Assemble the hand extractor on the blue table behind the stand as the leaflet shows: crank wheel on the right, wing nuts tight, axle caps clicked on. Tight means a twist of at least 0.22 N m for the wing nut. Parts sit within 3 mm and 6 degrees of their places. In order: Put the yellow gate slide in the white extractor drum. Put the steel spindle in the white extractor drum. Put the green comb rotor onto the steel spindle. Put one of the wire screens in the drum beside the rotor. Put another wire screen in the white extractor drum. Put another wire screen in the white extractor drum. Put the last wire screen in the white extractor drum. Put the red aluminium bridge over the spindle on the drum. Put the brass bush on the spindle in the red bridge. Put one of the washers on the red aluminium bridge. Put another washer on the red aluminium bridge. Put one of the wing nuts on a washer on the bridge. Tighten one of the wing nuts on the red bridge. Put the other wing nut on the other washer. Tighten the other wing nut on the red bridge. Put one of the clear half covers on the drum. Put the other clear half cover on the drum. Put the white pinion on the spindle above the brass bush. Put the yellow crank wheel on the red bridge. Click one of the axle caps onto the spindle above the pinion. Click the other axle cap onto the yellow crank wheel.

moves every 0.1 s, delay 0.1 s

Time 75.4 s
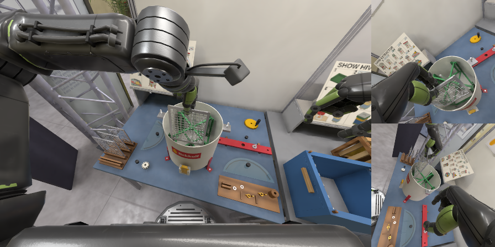C550 R575552291500600500423500564030t515516624i515578625m506544574r490540566l479539559e633549233 L503565319500600500473500404000t514463624i523450625m505450625r490457556l478458551e419521305

L502502502
L502502502
L501501501
L499501500
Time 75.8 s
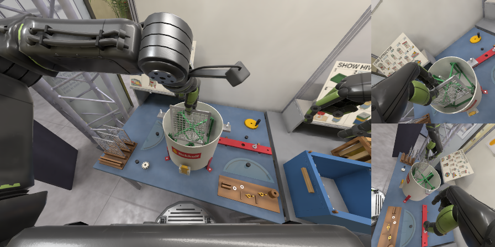C550 R575552291500600500423500564030t515516624i515578625m506544574r490540566l479539559e633549232 L504566320500600500473500404000t514463624i523450625m505450625r490457556l478458551e420522306

L499501500
L498502499
L499503499500501500500
L499503499
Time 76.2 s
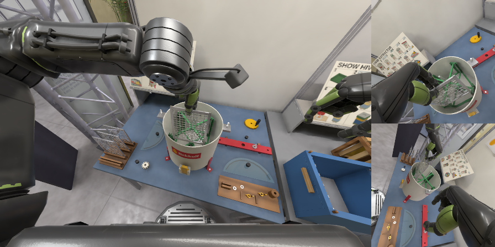C550 R575552291500600500423500564030t515516624i515578625m506544574r490540566l479539559e633549233 L504568320500600500473500404000t514463624i523450625m505450625r490457556l478458551e420523306

L499503499
L498504499
L498504498501500500500
L498504497
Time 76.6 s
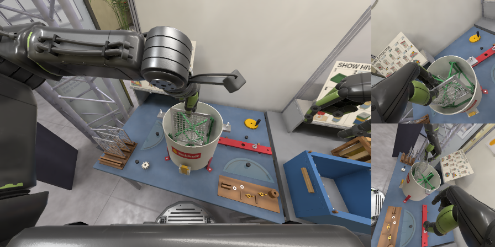C550 R575552291500600500423500564030t515516624i515578625m506544574r490540566l479539559e633549232 L504570320500600500473500404000t514463624i523450625m505450625r490457556l478458551e420524306

L499504497502500499500
L499503497
hold
hold
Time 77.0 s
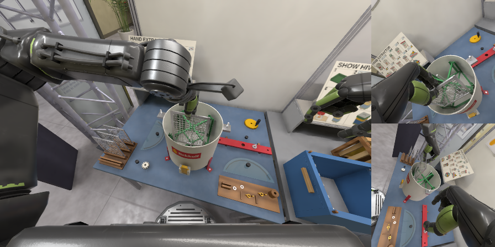C550 R575552291500600500423500564030t515516624i515578625m506544574r490540566l479539559e633549233 L504572319501600502472502404000t514463624i523450625m505450625r490457556l478458551e420525307

L498510496502500500500
L497521493504499500500e501505503
L497528493504499499500e503509504
L498532496503500499500e503515506
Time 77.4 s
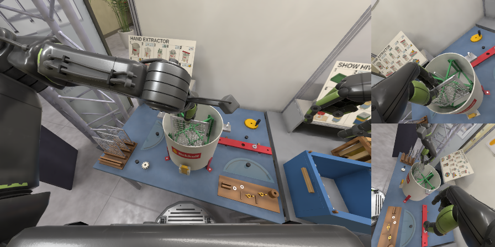C550 R575552291500600500423500564030t515516624i515578625m506544574r490540566l479539559e633549233 L503578318501600506473506404000t514463624i523450625m505450625r490457556l478458551e420526307

L498536498
L498537499
L498535499
L499531498
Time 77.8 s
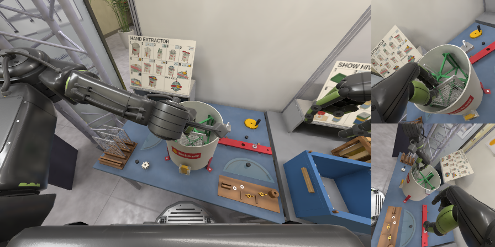C550 R575552291500600500423500564030t515516624i515578625m506544574r490540566l479539559e633549233 L503596317501600507473507404000t514463624i523450625m505450625r490457556l478458551e422537311

L499522498
L499513499
L499506499
hold
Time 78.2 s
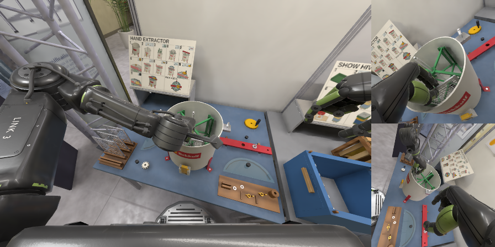C550 R575552291500600500423500564030t515516624i515578625m506544574r490540566l479539559e633549233 L503603317501600507473507404000t514463624i523450625m505450625r490457556l478458551e423542312

Lt500480493i497510496
hold
Lt500485495i499508497m500508496
Lt501495498i500503499m500503499
Lt501501500i501499500m500499500
Lt500503500i500496500m500497500
Lt500504500i500493501m500495500
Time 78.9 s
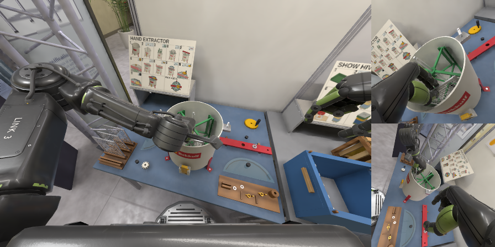C550 R575552291500600500423500564030t515516624i515578625m506544574r490540566l479539559e633549233 L503603317501600507473507404002t514465624i523449625m504449626r490457556l478458551e423542312

Lt501514500i500482501m500482500r500500503l500501501
Li500485500m501485500r500501504l501502505
Lt501508500r500502507l500501504
Lt501500500m501497500r500501504l500501502
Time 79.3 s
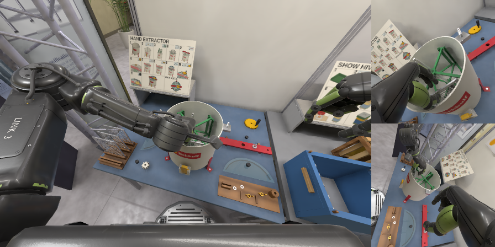C550 R575552291500600500423500564030t515516624i515578625m506544574r490540566l479539559e633549233 L503603317501600507473507404027t514477624i523434626m505434625r490458558l478460553e423542312

Lt500497500i501499500m501499500r500499503l500500502
Lt500497500r500500502
Lr500500502
L499498499l500500502
L499491499r500501501e500491499
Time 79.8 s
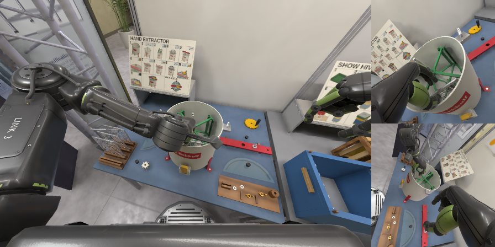C550 R575552291500600500423500564030t515516624i515578625m506544574r490540566l479539559e633549233 L503603317501600507473507404029t515476624i524431626m506431625r490459564l478460557e423542312

L499482499r500501501e498486498
L499472499r500501501l501500501e497482496
L497466499e495479494
L490466500r500500501e486480491
